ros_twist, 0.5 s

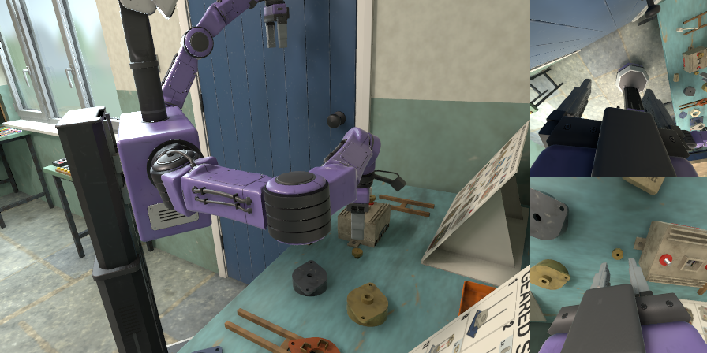R 460 -280 81, 1 0 -100, 58 81 0, 36. L 508 300 503, 0 0 -100, 0 -100 0, 94. Base. Camera 25 -925 543, 29 88 -37, 94 -34 -8

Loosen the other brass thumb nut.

right_twist: {linear: {x: 0.045, y: 0.045, z: 0.044}, angular: {x: 0.00, y: 0.00, z: -2.07}}
right_gripper: {position: 0.036}
left_twist: {linear: {x: 0.000, y: 0.000, z: 0.000}, angular: {x: 0.00, y: 0.00, z: 0.00}}
left_gripper: {position: 0.094}
cmd_vel: {linear: {x: 0.000, y: 0.000}, angular: {z: 0.000}}
